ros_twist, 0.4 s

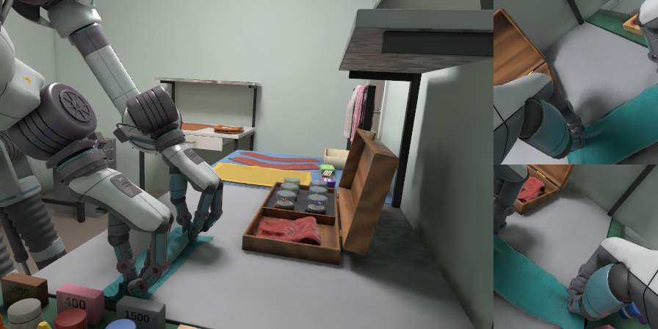R 477 -383 811, -4 1 -100, 99 -12 -4, 0, tips 21 49 154, 31 65 156, 5 63 154. L 525 -198 815, -4 0 -100, -97 25 4, 0, tips 21 -47 154, 30 -63 155, 6 -62 154. Camera 648 -844 1096, -3 98 -22, 100 5 6

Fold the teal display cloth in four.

right_twist: {linear: {x: -0.006, y: 0.001, z: 0.000}, angular: {x: 0.00, y: 0.00, z: 0.00}}
right_gripper: {position: 0.012}
right_thumb: {thumb_x: -0.005, thumb_y: -0.069, thumb_z: 0.011}
right_index: {index_x: 0.000, index_y: 0.067, index_z: 0.012}
right_middle: {middle_x: -0.001, middle_y: 0.047, middle_z: 0.004}
left_twist: {linear: {x: -0.008, y: 0.002, z: 0.000}, angular: {x: 0.00, y: 0.00, z: 0.00}}
left_gripper: {position: 0.012}
left_thumb: {thumb_x: -0.003, thumb_y: 0.065, thumb_z: 0.012}
left_index: {index_x: 0.002, index_y: -0.068, index_z: 0.014}
left_middle: {middle_x: -0.001, middle_y: -0.042, middle_z: 0.003}
